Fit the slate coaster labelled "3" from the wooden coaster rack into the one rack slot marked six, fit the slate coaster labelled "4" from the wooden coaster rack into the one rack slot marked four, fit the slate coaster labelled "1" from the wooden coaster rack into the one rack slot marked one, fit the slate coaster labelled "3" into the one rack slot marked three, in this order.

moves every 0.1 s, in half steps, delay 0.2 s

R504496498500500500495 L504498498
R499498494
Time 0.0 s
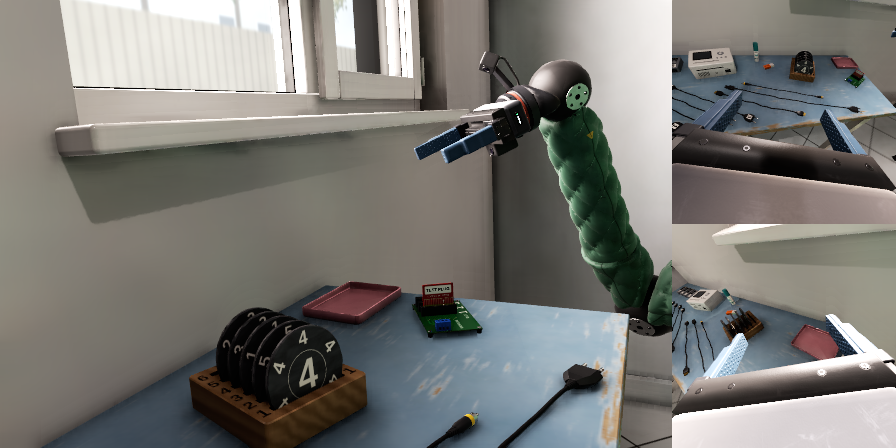C511 R532512447408536484483502599110e643594498 L543507286433540563571510569110e622585190

R492500488501496497482
R480504476504492494500
R468510462504488489480
R456514447505484487500
R447516436506480484477
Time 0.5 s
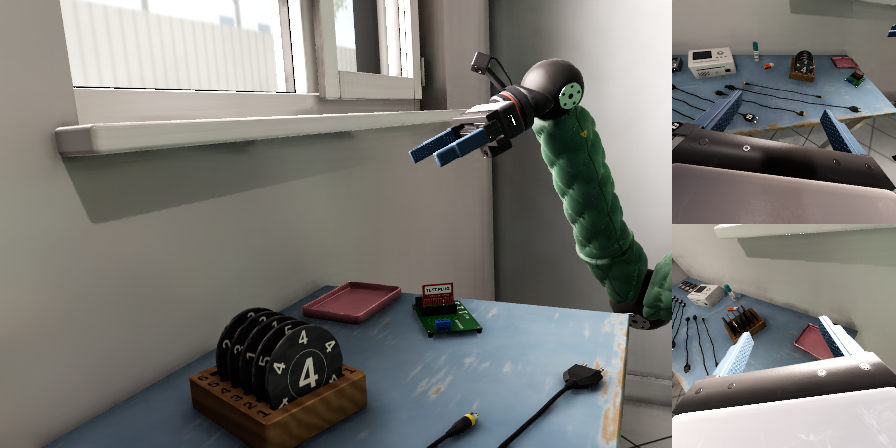C511 R528514442411541479478501597072e640588500 L543507286433540563571510569110e622585189

R441520428507476481500
R441522428508474479475
R442520430508474479500e448376541
R447520432508474479493e452364539
R457518445506478484500e460376529 L504496498
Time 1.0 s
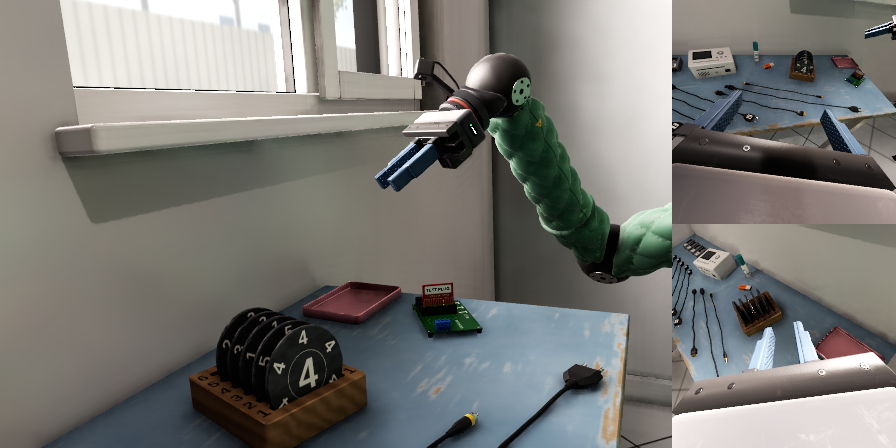C511 R513520425425556466459500591026e630570508 L543507286433540563571510569110e622585189

R470512463502486490500
R479508472501490493500
R479506472502492495500
R478508470502492495491
R483508481e486418504
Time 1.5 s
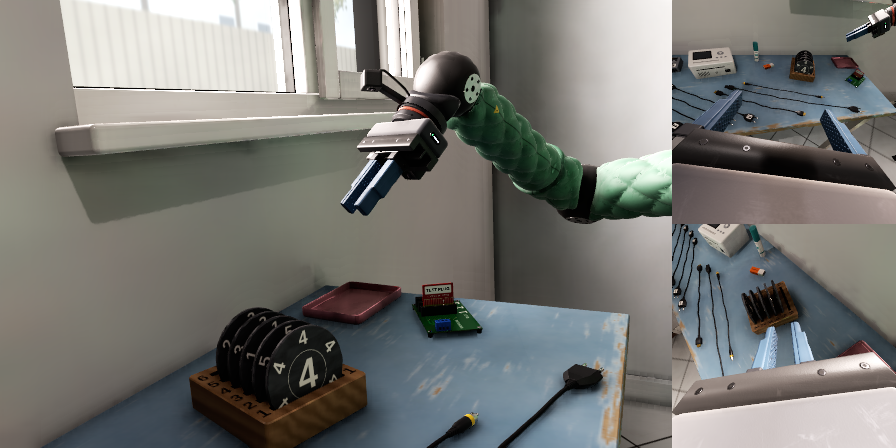C511 R501526412439567458445502584021e620535516 L543507286433540563571510569110e622585189

R489506490501496497500e473514488
R492508486500494496500e455572474
R491506484501494497500e453576469
R490506483501496497500e456564470
R493504484503496497500e455558468
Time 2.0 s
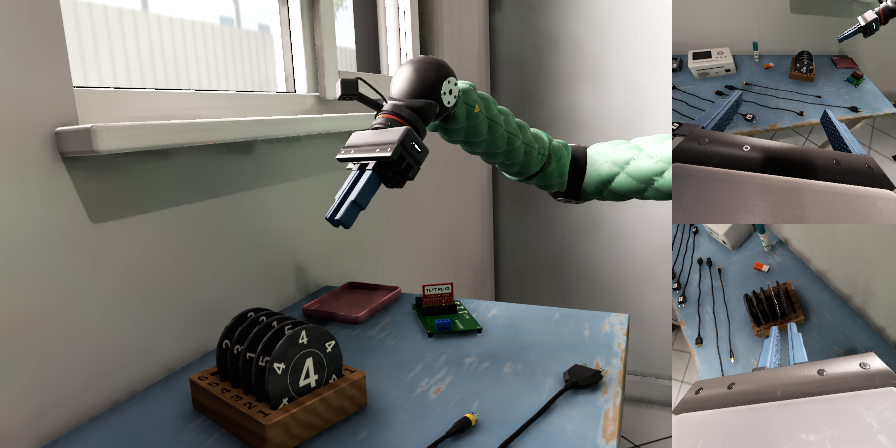C511 R497529408444570456441503581012e613534514 L543507286433540563571510569110e622585190

R493502484503496497500e457558467
R490506483501496497500e458550466
R489506485501494497500
R485510481502492495500
R474520468504488489500
